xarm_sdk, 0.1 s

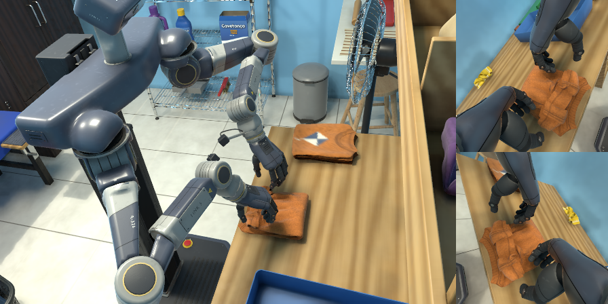R 368 -77 80, -8 -6 -100, 80 59 -10, 45, tips 15 17 124, 21 77 126, 4 77 125, -13 78 122, -27 80 109. L 367 70 80, -9 5 -99, -87 49 10, 45, tips 15 -17 125, 21 -77 126, 4 -77 125, -13 -77 122, -27 -79 109. Base. Camera 605 -729 922, -30 70 -65, 95 30 -12
right.set_servo_cartesian([368.0, -77.2, 80.0, -174.3, 0.1, 126.7])
right.set_gripper_position(399)
right.move_thumb(15.0, 16.6, 124.4)
right.move_index(21.0, 76.6, 125.6)
right.move_middle(4.0, 76.7, 125.2)
right.move_ring(-12.7, 77.6, 121.7)
right.move_little(-27.4, 79.6, 109.3)
left.set_servo_cartesian([367.1, 69.8, 80.2, 174.2, 0.1, -119.5])
left.set_gripper_position(400)
left.move_thumb(14.7, -16.7, 124.6)
left.move_index(21.0, -76.6, 125.6)
left.move_middle(3.9, -77.1, 125.2)
left.move_ring(-12.6, -77.3, 122.0)
left.move_little(-27.4, -79.3, 109.2)
base.move(0.0, 0.0, 0.0)

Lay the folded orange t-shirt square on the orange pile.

right.set_servo_cartesian([369.6, -77.5, 81.4, -174.0, 0.0, 126.6])
right.set_gripper_position(398)
right.move_thumb(14.9, 16.7, 124.4)
right.move_index(21.0, 76.7, 125.7)
right.move_ring(-12.1, 77.8, 121.6)
right.move_little(-27.9, 79.7, 108.8)
left.set_servo_cartesian([368.2, 69.4, 81.8, 174.0, 0.1, -119.4])
left.set_gripper_position(398)
left.move_thumb(14.6, -17.0, 124.6)
left.move_middle(4.0, -77.3, 125.0)
left.move_ring(-12.5, -77.4, 122.0)
left.move_little(-27.4, -79.4, 109.2)
base.move(-0.1, 0.0, 0.0)
